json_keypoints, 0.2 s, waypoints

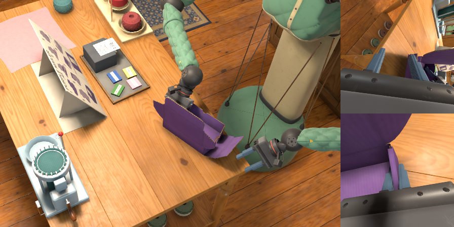R 764 9 27, 63 15 -76, 24 -97 1, 9. L 678 370 79, 72 -35 -60, 18 -74 65, 54. Base. Camera 1531 851 1641, -40 -43 -81, -79 61 6
{"right": {"points": [688.4, -8.8, 117.8, 761.1, 23.2, 26.7, 767.9, -4.8, 26.8]}, "left": {"points": [591.7, 412.0, 151.1, 684.5, 342.1, 103.5, 671.3, 397.0, 55.1]}, "base": [0.0, 0.0, 0.000]}

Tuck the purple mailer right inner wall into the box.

{"right": {"points": [686.7, -8.8, 117.3, 761.6, 22.0, 27.8, 767.8, -3.4, 28.1]}, "left": {"points": [592.0, 412.1, 151.1, 684.8, 342.2, 103.3, 671.6, 397.2, 55.0]}, "base": [0.1, 0.0, 0.000]}
